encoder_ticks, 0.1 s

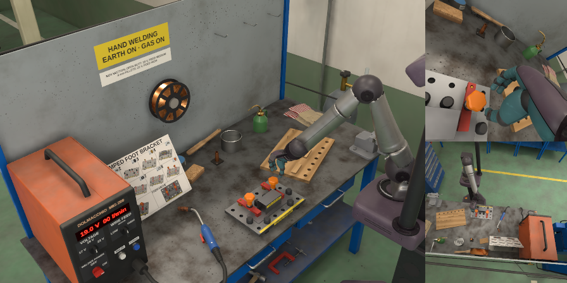R joints -32 28 -3 115 105 -28 -67, 508 167 139, 4 -1 -100, 95 -30 4, 37, tips 15 20 124, 24 71 125, 6 72 125, -10 40 66, -21 39 59. Torso joints 746. Base. Camera -437 1335 1332, 63 -54 -57, -67 -74 -5
1682,2365,2018,3356,3248,1731,1290,37,15,20,124,24,71,125,6,72,125,-10,40,66,-21,39,59,746,0,0,2048

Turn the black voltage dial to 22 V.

1679,2280,1961,3440,3072,1759,1394,26,15,23,124,24,70,125,6,71,125,-9,40,66,-21,40,59,746,0,0,2048
